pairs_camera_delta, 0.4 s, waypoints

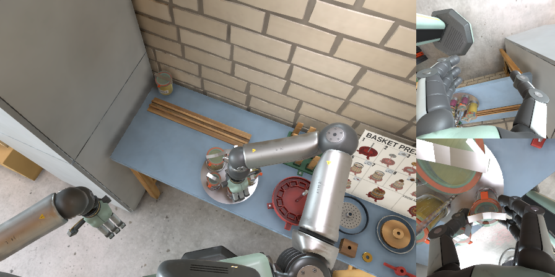R 105 195 1235, 2 41 91, 42 82 -38, 63, tips 0 -39 145, 23 31 146, 0 42 147, -23 31 146. L -337 263 1034, 1 42 91, -70 -64 31, 94, tips 0 57 145, 23 -54 147, 0 -55 147, -23 -54 147. Base. Camera 1291, -1 -41 -91

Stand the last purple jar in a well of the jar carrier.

R: position x=+0 y=+0 z=+0 grip=+12 thumb thumb_x=+0 thumb_y=-6 thumb_z=+0 index index_x=+0 index_y=+12 index_z=+1 middle middle_x=+0 middle_y=+5 middle_z=+0 ring ring_x=+0 ring_y=+12 ring_z=+1 | L: position x=+0 y=+0 z=+0 rotation rx=+0.1 ry=-0.1 rz=+0.0 grip=-1 thumb thumb_x=+0 thumb_y=+1 thumb_z=+0 index index_x=+0 index_y=+0 index_z=+0 middle middle_x=+0 middle_y=+0 middle_z=+0 ring ring_x=+0 ring_y=+0 ring_z=+0 | base forward=+0 left=+0 turn_left=+0.0
